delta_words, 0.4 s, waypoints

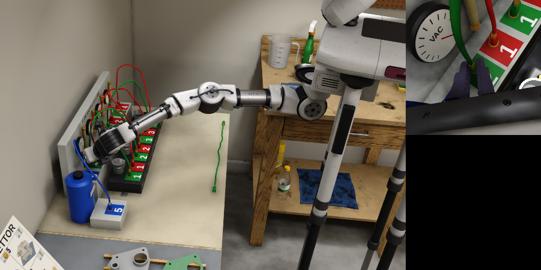R -343 978 1302, -45 72 52, 76 1 65, 12. Base. Camera 1087, 3 55 84, 100 -5 0

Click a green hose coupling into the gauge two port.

R left 2 down 30 away 2 tipnear 1 tipright 1 close 12 B500500500
